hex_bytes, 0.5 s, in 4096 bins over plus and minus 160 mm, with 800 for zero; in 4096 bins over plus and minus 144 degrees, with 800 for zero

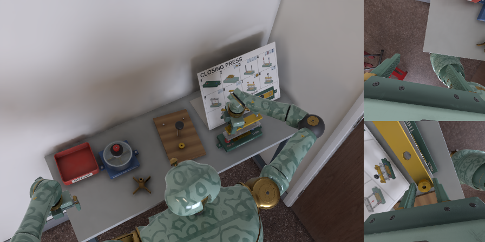R 263 1416 861, 0 100 0, 23 0 -97, 40. L -381 1328 436, 0 100 0, 91 0 42, 110. Base. Camera 1559, 3 85 53, 100 -3 0

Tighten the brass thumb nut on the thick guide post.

8038028057FC8004A5A2F800800800800800800000800800800
